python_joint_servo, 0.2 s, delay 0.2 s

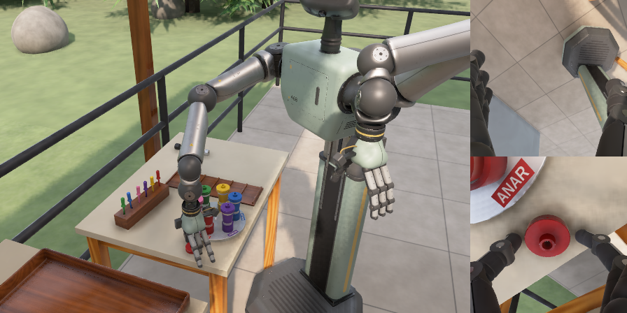R joints 78 0 -113 60 -65 1 62, 561 -1 17, 0 -1 -100, 0 100 -1, 59, tips 0 -40 145, 23 103 129, 0 37 146, -23 103 129. L joints 15 136 -6 125 -70 43 -146, 336 448 437, 0 0 -100, 0 -100 0, 126, tips 0 76 145, 23 -74 147, 0 -74 147, -23 -74 147. Torso joints 795. Base. Camera 974 967 974, -44 -74 -50, -86 50 1
right.servo_j([1.370, 0.002, -1.969, 1.039, -1.130, 0.015, 1.081])
right.gripper.move(0.059)
right.move_thumb(0.000, -0.040, 0.145)
right.move_index(0.023, 0.103, 0.129)
right.move_middle(0.000, 0.037, 0.146)
right.move_ring(-0.023, 0.103, 0.129)
left.servo_j([0.261, 2.382, -0.110, 2.188, -1.214, 0.744, -2.542])
left.gripper.move(0.126)
left.move_thumb(0.000, 0.076, 0.145)
left.move_index(0.023, -0.074, 0.147)
left.move_middle(0.000, -0.074, 0.147)
left.move_ring(-0.023, -0.074, 0.147)
torso.move(0.795)
base.move(0.000, 0.000, 0.000)

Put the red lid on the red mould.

right.servo_j([1.368, -0.004, -1.973, 1.031, -1.132, 0.016, 1.079])
right.gripper.move(0.049)
right.move_thumb(0.000, -0.037, 0.145)
right.move_index(0.023, 0.102, 0.130)
right.move_middle(0.000, 0.034, 0.146)
left.servo_j([0.259, 2.383, -0.108, 2.187, -1.214, 0.745, -2.542])
